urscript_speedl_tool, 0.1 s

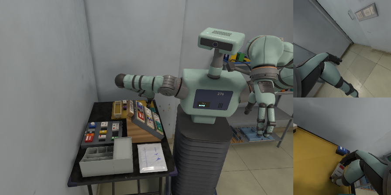R 19 746 1267, -17 98 5, 28 0 96, 40, tips 13 13 105, 18 65 106, 3 65 105. L 301 281 389, 0 100 0, 12 0 99, 81, tips 13 10 103, 18 -89 104, 3 -90 105. Base. Camera 783, 0 47 88, 100 -1 0

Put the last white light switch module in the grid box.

speedl(in_tool([0.011, 0.004, -0.078, 0.00, 0.00, 0.00]), a=5) # right
rq_move(176) # right
set_thumb([0.000, 0.000, 0.000]) # right
set_index([0.000, 0.000, 0.000]) # right
set_middle([0.000, 0.000, 0.000]) # right
speedl(in_tool([0.000, 0.000, 0.000, 0.00, 0.00, 0.00]), a=5) # left
rq_move(0) # left
set_thumb([0.000, 0.000, 0.000]) # left
set_index([0.000, 0.000, 0.000]) # left
set_middle([0.000, 0.000, 0.000]) # left
set_base([0.000, 0.000, 0.00])
